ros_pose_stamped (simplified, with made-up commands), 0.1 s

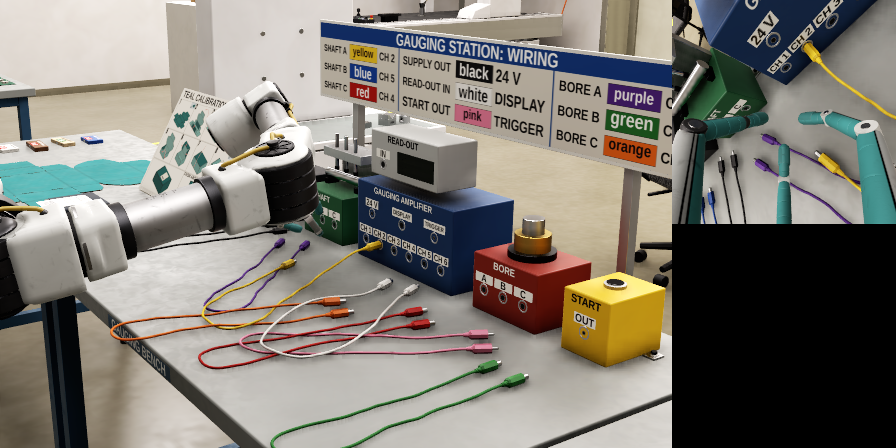R 695 254 930, 60 31 -74, -63 -38 -68, 43, tips 0 -29 200, 24 14 200, -24 14 199. Base. Camera 43 -1383 1447, 38 88 -28, 92 -40 -1
pose: {position: {x: 0.6948, y: 0.2543, z: 0.9297}, orientation: {x: -0.807, y: 0.466, z: -0.197, w: 0.306}}
gripper: {position: 0.0433}
thumb: {thumb_x: 0.0000, thumb_y: -0.0290, thumb_z: 0.1996}
index: {index_x: 0.0238, index_y: 0.0136, index_z: 0.1995}
middle: {middle_x: -0.0239, middle_y: 0.0140, middle_z: 0.1995}
base: {forward: 0.0000, left: 0.0000, turn_left: 0.000}

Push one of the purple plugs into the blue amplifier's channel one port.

pose: {position: {x: 0.6558, y: 0.3166, z: 0.9205}, orientation: {x: -0.859, y: 0.389, z: -0.145, w: 0.298}}
gripper: {position: 0.0430}
thumb: {thumb_x: 0.0000, thumb_y: -0.0277, thumb_z: 0.1995}
index: {index_x: 0.0247, index_y: 0.0144, index_z: 0.1996}
middle: {middle_x: -0.0239, middle_y: 0.0142, middle_z: 0.1994}
base: {forward: -0.0001, left: 0.0000, turn_left: 0.000}
